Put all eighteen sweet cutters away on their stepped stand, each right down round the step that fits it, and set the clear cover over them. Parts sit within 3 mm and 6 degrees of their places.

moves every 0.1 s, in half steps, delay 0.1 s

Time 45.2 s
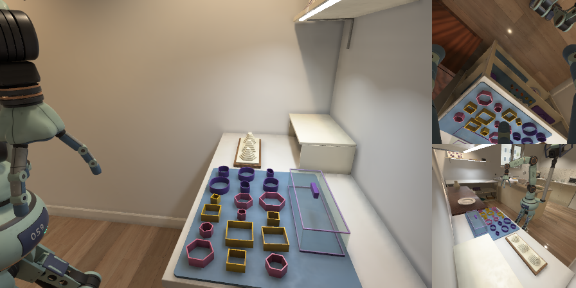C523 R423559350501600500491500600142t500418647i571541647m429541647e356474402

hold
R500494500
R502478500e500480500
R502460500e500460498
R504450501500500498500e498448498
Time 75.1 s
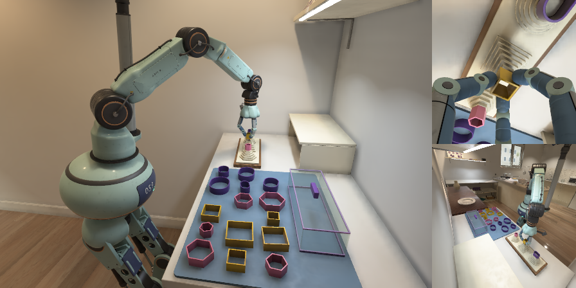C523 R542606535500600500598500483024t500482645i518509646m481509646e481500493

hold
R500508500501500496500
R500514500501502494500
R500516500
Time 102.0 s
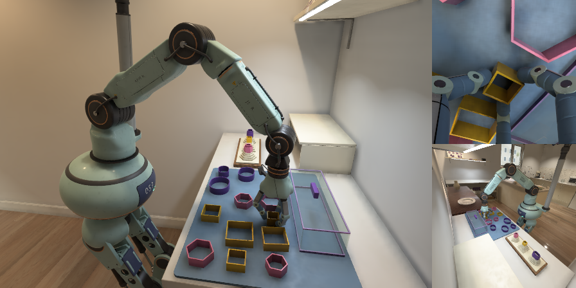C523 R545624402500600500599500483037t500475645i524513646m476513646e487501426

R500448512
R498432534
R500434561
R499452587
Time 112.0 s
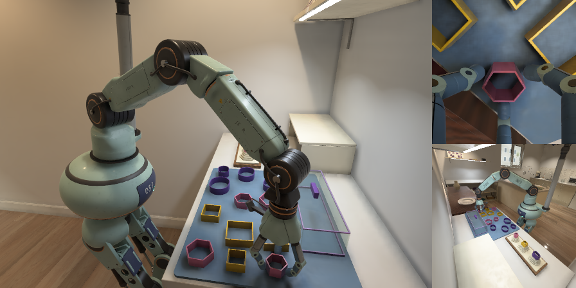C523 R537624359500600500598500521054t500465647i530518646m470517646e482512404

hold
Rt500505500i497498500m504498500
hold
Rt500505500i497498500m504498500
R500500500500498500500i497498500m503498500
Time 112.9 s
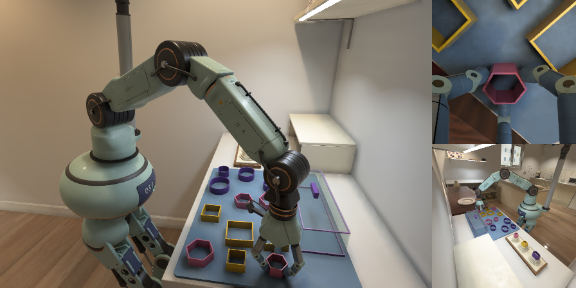C523 R537624359500600500598500522041t500473646i525514646m475515646e482512404

R499460504t500512495i485491493m515491493
R501438520t500511496i487492494m513492494
R501428543t500510496i488493495m512492495
R502440571t500510497
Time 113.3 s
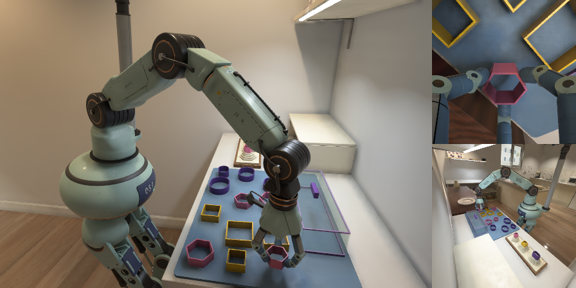C523 R537614362500600500598500522041t500473646i525515646m475515646e479503409

R501466591500498500500
R503480604
R503488604502498502500
R503492604502496502500i489494496m512493496
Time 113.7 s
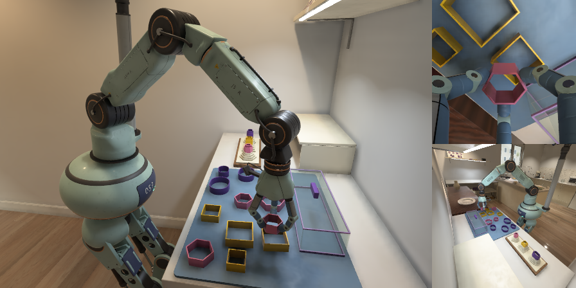C523 R537607380501600499597500522041t500472646i525514646m475514646e477494418

R502492606t500509497m511494496
R503490604502498500500i490494496
R502490606502496500500t500508497m510494496
R502492606i491494497
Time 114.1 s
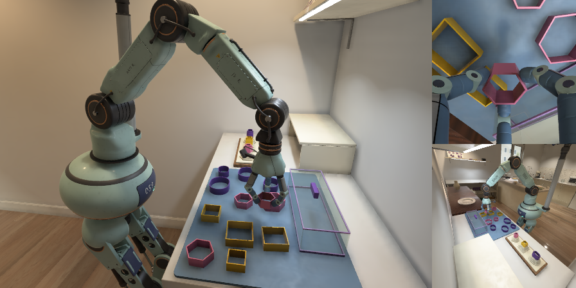C523 R538605402500600500597500524041t500472646i525515646m475515646e477487429

R503492604500498500500i491495497
R503492604500496500500
R504490606502496500500i490494496
R502492606
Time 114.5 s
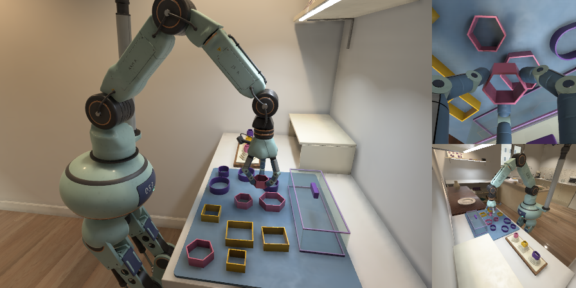C523 R538603429500600499596500527041t500472646i525515646m475515646e475481443

R503492604502498500500
R503492604502496500500
R502490606502496500500
R502490606502496500500
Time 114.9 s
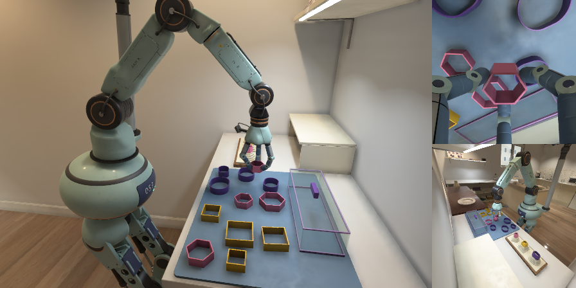C523 R538601452500600500596500529041t500472646i525515646m475515646e474480453

R502492606
R505492604500498500500
R504492606500496500500
R502492606
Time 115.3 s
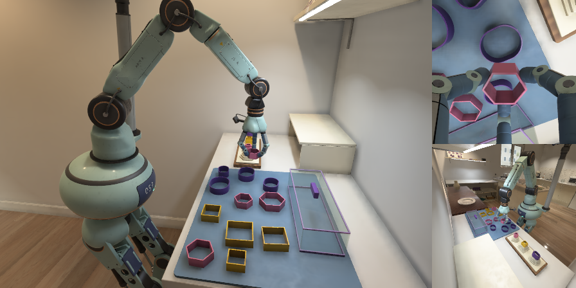C523 R538599475500600499595500531041t500472646i525515646m475515646e474480463

R503492604502498498500
R503494604502498498500
R503500600502496500500
R504514586
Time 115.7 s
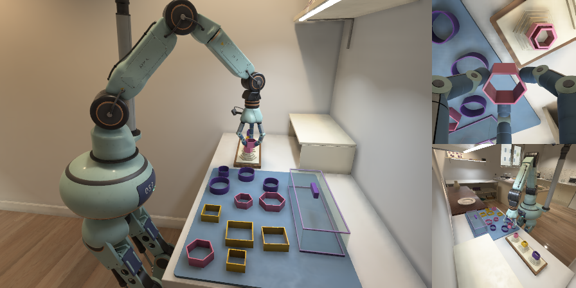C523 R538598498500600500594500533041t500472646i525515646m475515646e475483473

R502524569
R501530541
R499530516
R500518502
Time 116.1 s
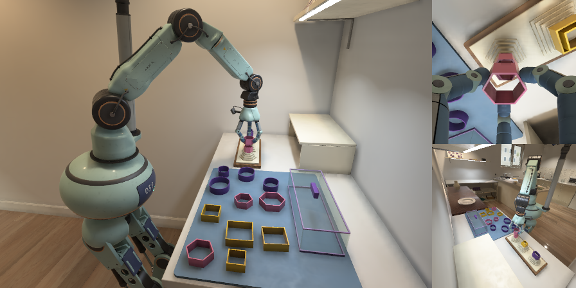C523 R539603511500600500594500534041t500472646i525515646m475515646e477488479

hold
hold
hold
R498502500
R498508500
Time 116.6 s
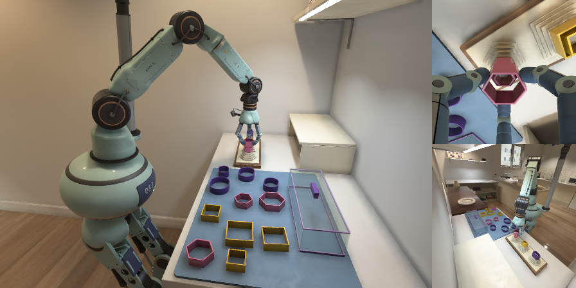C523 R539605511500600501594500534041t500472646i525515646m475515646e478488479

R498518500
R500528500
R500532500
R500532500t500509497m511493496
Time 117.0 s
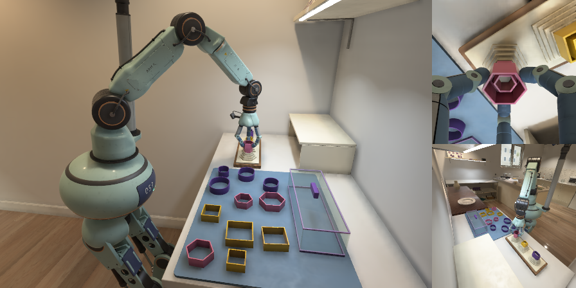C523 R538609511500600501594500534041t500472646i525515646m475515646e480491480

R500526500
R500520500
R500510500
hold
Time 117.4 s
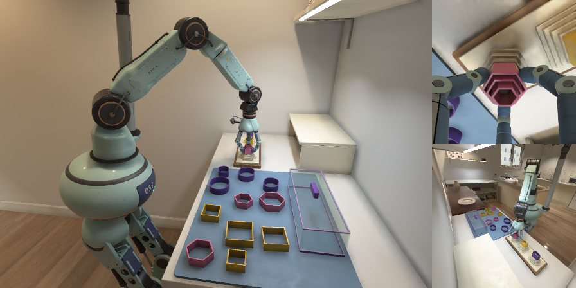C523 R538615511500600501594500534041t500472646i525515646m475514646e481493481

hold
R500500500t500506498i492496497m508495497
Rt500502499i497498499m503498499
Rt500499500i501500500m499501500
Rt500497500i503502500m497502500
Rt500495500i504503500m496502500
Rt500488500i510506500m491505500
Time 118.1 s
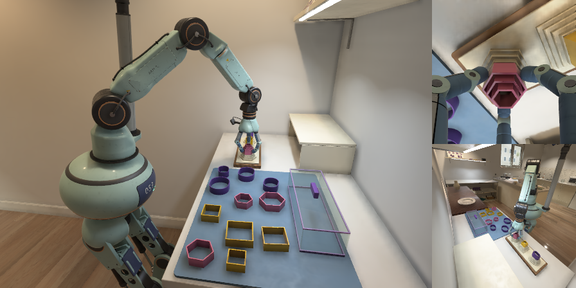C523 R538615511500600501594500534048t500469646i528516646m472516646e481493481

Rt500491500i507504500m493504500
hold
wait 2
R500498500
R500482500
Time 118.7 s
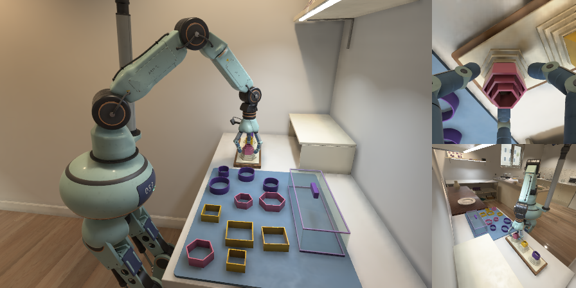C523 R538615511500600501594500534065t500460646i535520646m465520646e481493481

R496464497
R483450483500496500500
R467446466500490500500
R453466451500480502500
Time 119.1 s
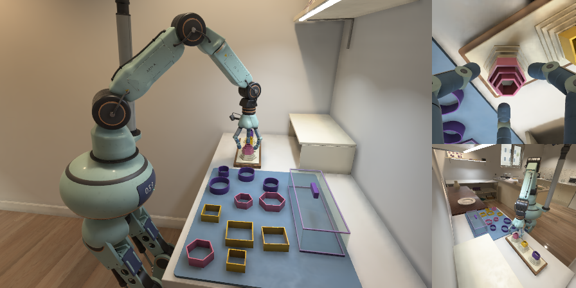C523 R536606508500600501593499536065t500460646i535520646m465520646e475485477

R446492446500472502500
R448506447500466500500
R453508451500464500500
R455510454500466502500
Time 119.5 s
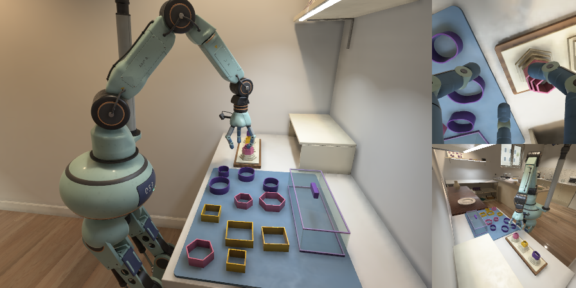C523 R525604497501600501583499556065t500460646i535520646m465520646e470478471

R455512456498466502500
R453514453498466500500
R453516453500466500500
R455522454500470502500
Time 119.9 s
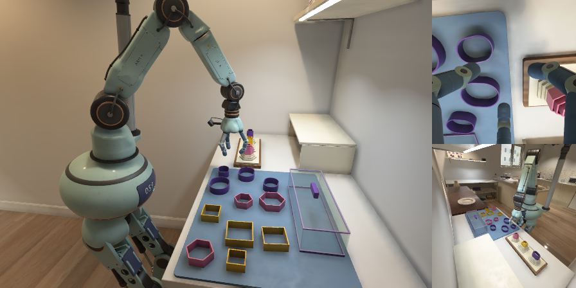C523 R515607486500600500566499575065t500460646i535520646m465520646e466475467

R460528459498474502500
R474530473498484500500
R486526487500492500500
R495514495
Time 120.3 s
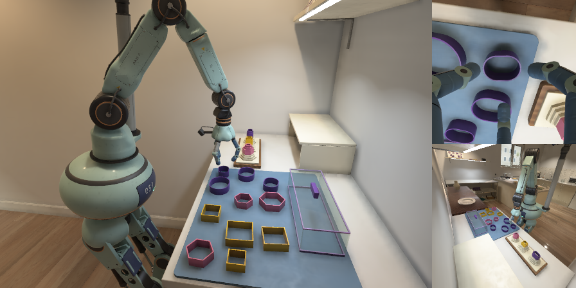C523 R508613479500600500553500585065t500460646i535520646m465520646e467475465

hold
hold
hold
R500514500
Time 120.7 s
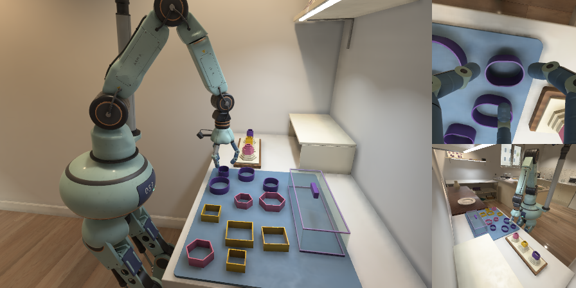C523 R508614479500600500552500585065t500460646i535520646m465520646e468476465

R500528500500502500500
R500538500
R502538502
R500532502
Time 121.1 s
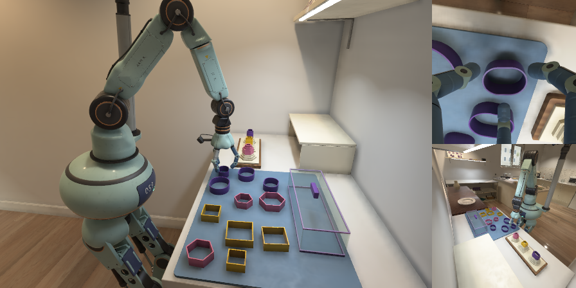C523 R508622479500600500553500585065t500460646i535520646m465520646e473480466

R500522500
R500512500
hold
hold
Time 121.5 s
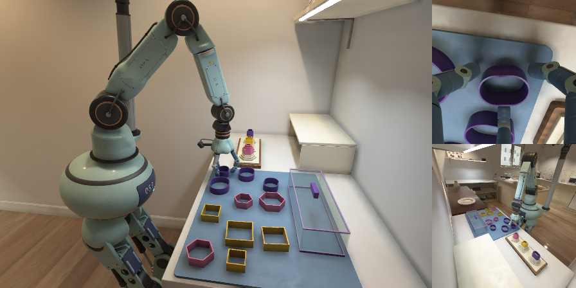C523 R508625479500600500553500585065t500460646i535520646m465520646e475482467

hold
Rt500505500i497498500m504498500
hold
Ri497498500
Rt500504500i497498500m504498500
Ri497498500
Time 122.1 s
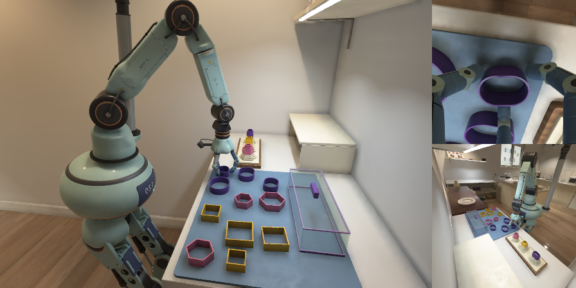C523 R508625479500600500553500585056t500465646i532519646m469518646e475482467

Ri497498500
Rt500505499i494496499m507496499
Rt500516495i481489493m520488492
Rt500524490i472484486m529483485
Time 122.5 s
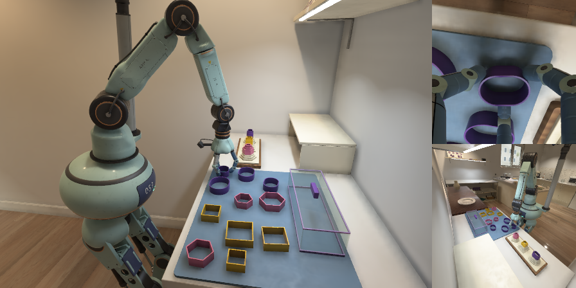C523 R508625479500600500553500585049t500468646i529516646m472517646e475482467

Rt500519493i477488490m524486489
R500490500t500513495i483493494m518488492
R500470500t500510497i487495496m514490494
R505450509t500508497i490497497m512492495
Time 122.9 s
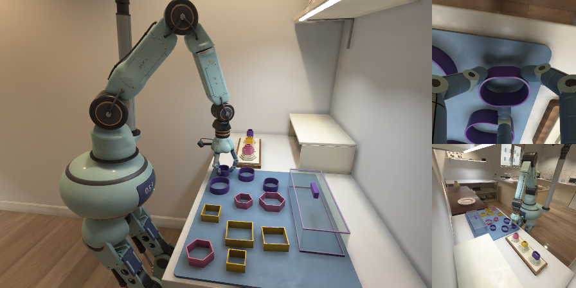C523 R508622479500600500553500585048t500469646i528515645m472517646e473480466

R512432524500502500500t500507498i491497498m511493496
R524432547t500506498i492498498m510493496
R535448571500502500500t500507498i491497497m512492496
R542468586500504500500
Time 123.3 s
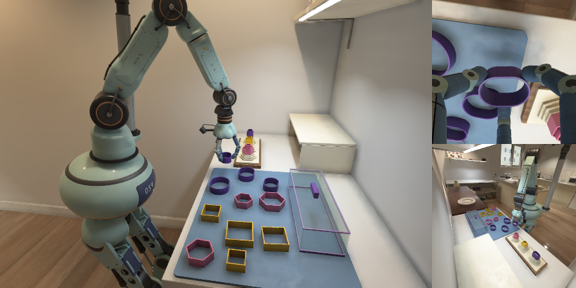C523 R513608488500600500554500584049t500469646i528516646m471517646e466475468

R545480593500504500500t500508498i490496497
R547486595500504500500m513492495
R545486593502506500500
R545486591502506500500m512493496
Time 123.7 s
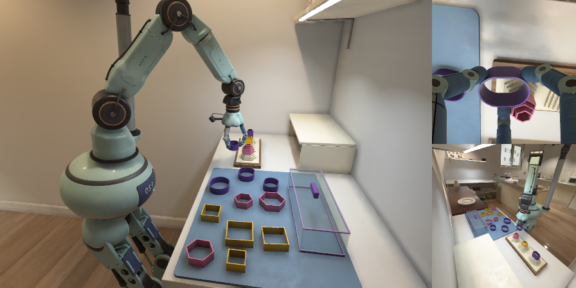C523 R522604509500600500557500582048t500469646i527516646m471517646e469480478

R547488593
R545488593500504500500t500507498i491497498
R545486593500506498500
R545486595502506498500i492497498m511494497
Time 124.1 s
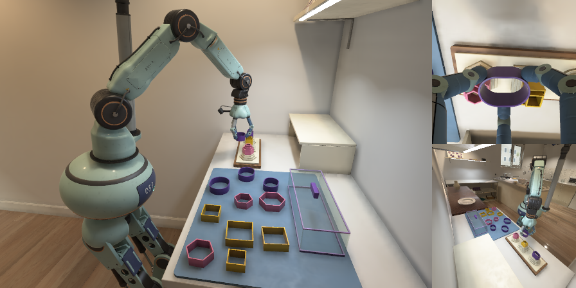C523 R531601529500600499560501580049t500469646i528516646m471517646e474489488

R545486595502504498500
R547488593502504498500t500506498i492498498m510494497
R547492593502504500500
R542502584500504500500
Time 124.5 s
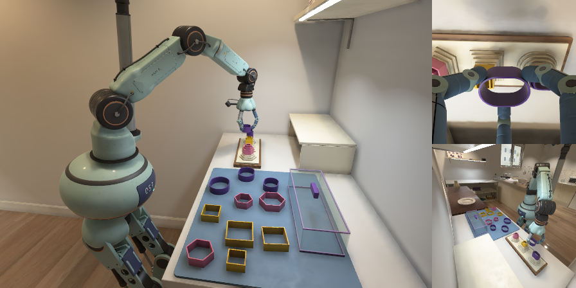C523 R541598550499600500563500578049t500469646i528516646m471517646e479503499

R534516573
R524526549502502498500m511493496
R512532524
R505524507
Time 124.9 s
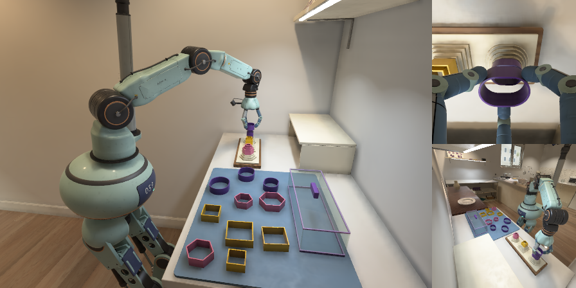C523 R546603561499600500564501577049t500469646i528516646m471517646e482518507

hold
R500502500i491497497m512493496
hold
hold
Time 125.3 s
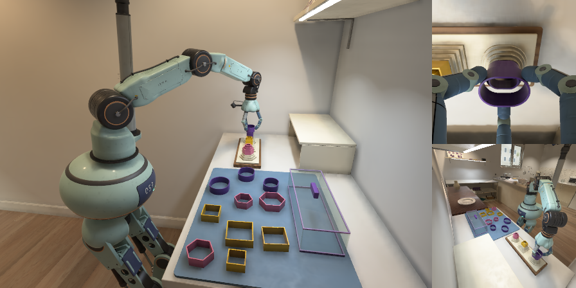C523 R546605561500600501564500577049t500469646i527516646m471517646e483518507

R500502500t500507498
R498506500
R498518500
R500528500
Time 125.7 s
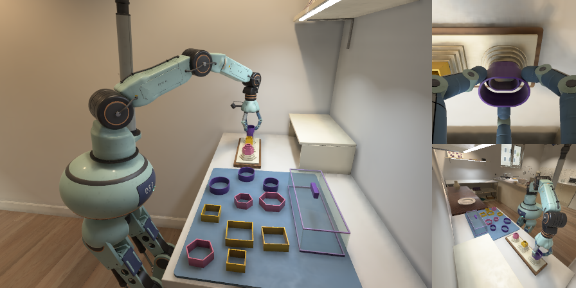C523 R546606561500600501564500577049t500469646i527516646m471517646e483519507

R500534498
R500532500
R500526500
R500518500
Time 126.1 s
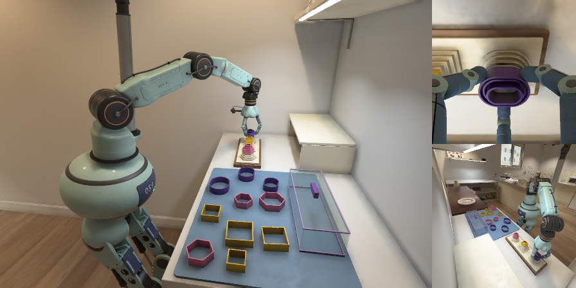C523 R546613561500600501564500577049t500469646i527516646m471517646e484522508

R500510500
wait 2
Rt500505498i493498498m510495497
Rt500502499i498499499m503498499
Rt500499500i501501500m499500500
Rt500497500i503502500m497502500
Rt500495500i504503500m496502500
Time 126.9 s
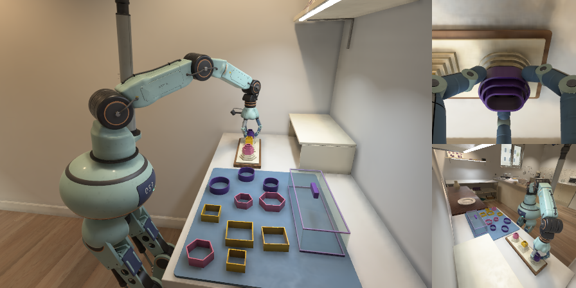C523 R546614561500600501564500577052t500467646i529517646m470517646e484522508

Rt500491500i507504500m494504500
Rt500494501i505503501m496502501
hold
R500496500
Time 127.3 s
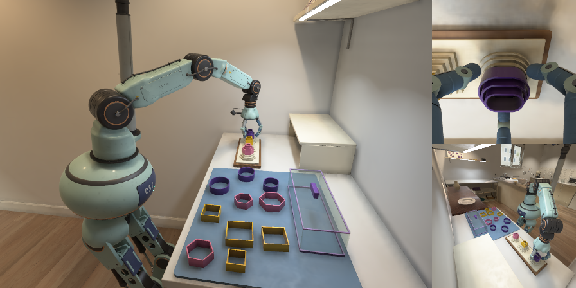C523 R546615561500600501564500577066t500459646i535521646m464520647e484523508

R500478498
R499458494500498500500
R493444468
R488442439500498500500
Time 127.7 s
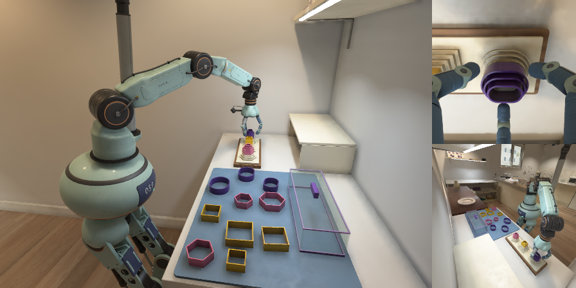C523 R546608560500600501564500577067t500459647i535521647m464520647e482515505

R485462412500496500500
R481486397500494500500
R480498393498494502500
R480502389498494502500
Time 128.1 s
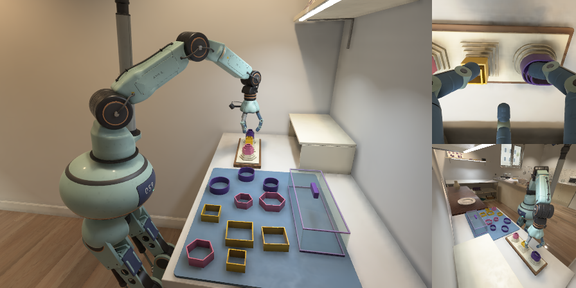C523 R543602544501600501562499579066t500459647i535521647m464520647e480501496

R480504391500492502500
R480504391500492502500
R480504391498492500500
R480504393498492500500
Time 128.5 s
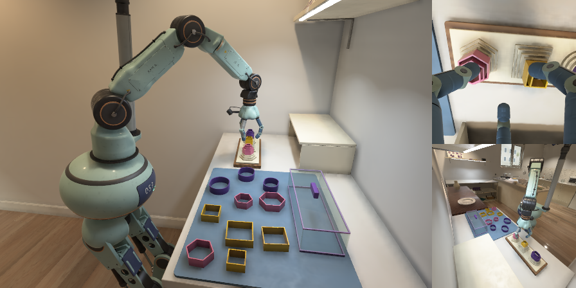C523 R539603516500600501556499583066t500459647i535521647m464520647e477488480

R480502391498492502500
R480502391500490502500
R480504391500490500500
R480504391498490500500
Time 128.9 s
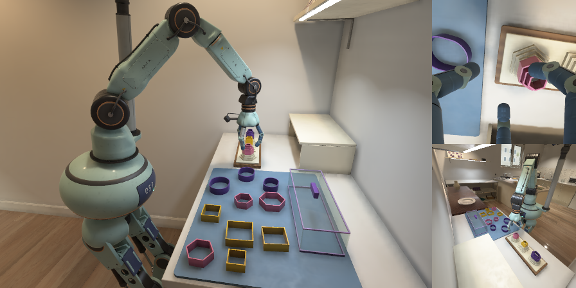C523 R535604492500600501550499586066t500459647i535521647m464520647e474481468

R480504393498490502500
R480504393498492502500
R480504391498492500500
R480504391500490500500
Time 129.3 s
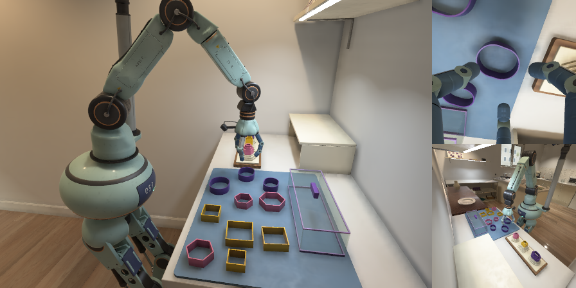C523 R531605469500600501545499590066t500459647i535521647m464520647e472478458

R480504389500490500500
R480504391498490500500
R480504393498490500500
R480504393498490502500
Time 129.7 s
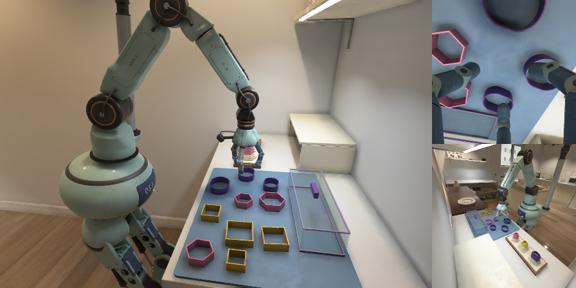C523 R527605445501600501537499593066t500459647i535521647m464520647e470477447

R480504389498490502500
R480504391498490500500
R482504393498492500500
R482504391498492500500
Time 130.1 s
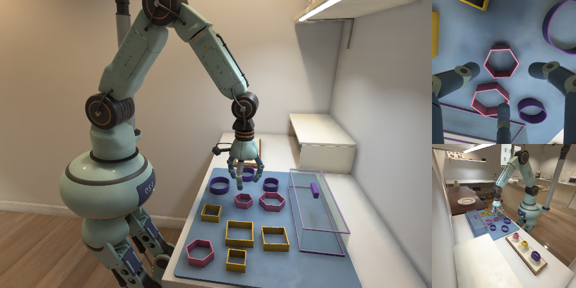C523 R523606421500600501530499595066t500459647i535521647m464520647e469478436

R482504391500492500500
R480504391500492500500
R480504391498492500500
R480504391498492502500
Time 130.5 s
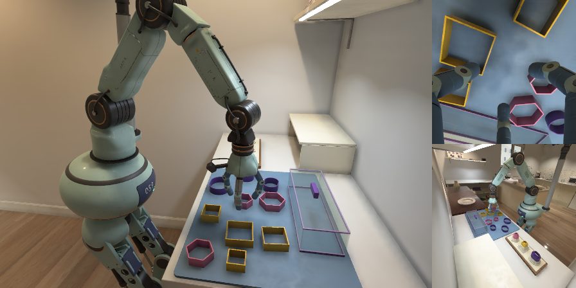C523 R519607397500600501524499597066t500459647i535521647m464520647e468481425

R482506391498492502500
R482508393498494500500
R484514406498496500500
R485522422498496500500
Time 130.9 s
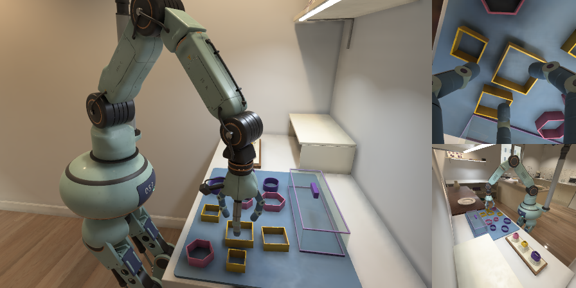C523 R515609373500600501519499598066t500459647i535521647m464520647e468487413

R490528450
R496526475
R499516492
hold
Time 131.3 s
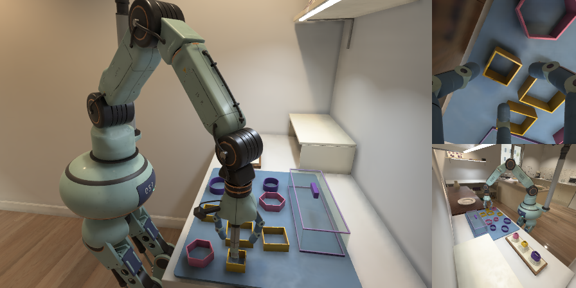C523 R513614364500600500518500598066t500459647i535521647m464520647e469491408

hold
R500500500
R500502500
R500514500
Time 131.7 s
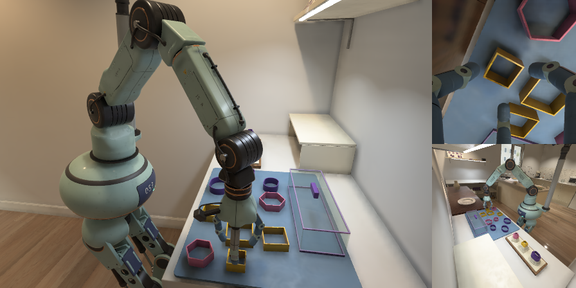C523 R513614363500600500518500598066t500459647i535521647m464520647e469491408

R500526500500498500500
R500536500
R502540500
R502532500
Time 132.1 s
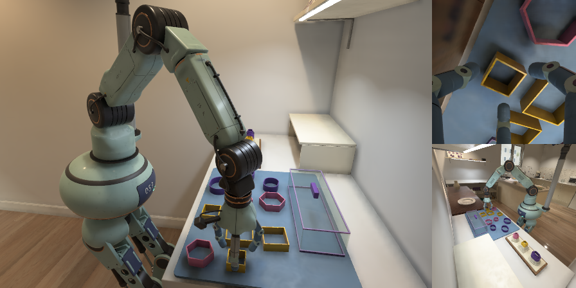C523 R513622363500600500517500599066t500459647i535521647m464520647e471496406

R500522500
R500512500
hold
hold
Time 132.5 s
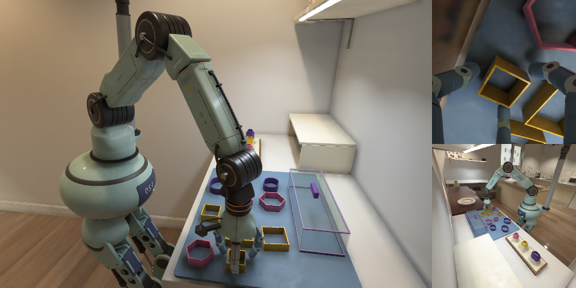C523 R514625364500600500517500599066t500459647i535521647m464520647e472498405

Rt500506500i495497500m506497500
Rt500502500i498499500m503499499
Rt500505499i494496499m507496498
Rt500506500i496497500m505497500
Rt500505500i496497500
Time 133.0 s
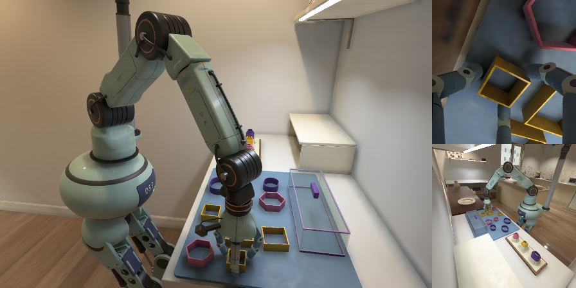C523 R514625364500600500517500599054t500465646i531518646m470517646e472497405

Rt500504500i501500500m499501500
Rt500501499i497499499m503499499
Rt500504499i492496498m507496498
Rt500507498i489494497m511494497
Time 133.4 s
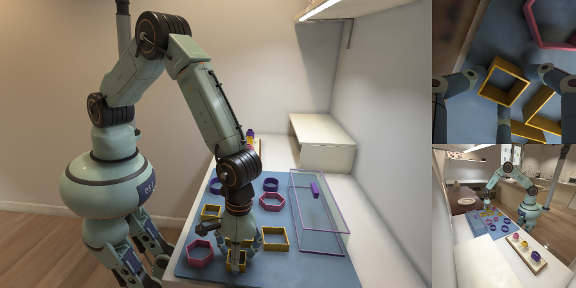C523 R514625364500600500517500599051t500468646i530517646m471516646e472497405

hold
R500496500
R500480500
R499460504
